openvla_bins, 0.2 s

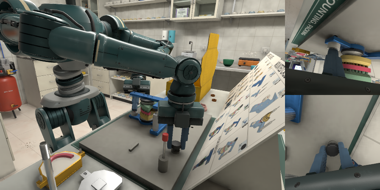R 94 136 445, -2 94 33, 100 4 -5, 26. L -32 51 638, -9 87 -48, 99 5 -9, 0. Base. Camera 317, 2 -94 -33

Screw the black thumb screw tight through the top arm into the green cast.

128 115 123 128 128 128 42 128 128 128 128 128 128 0 128 128 128
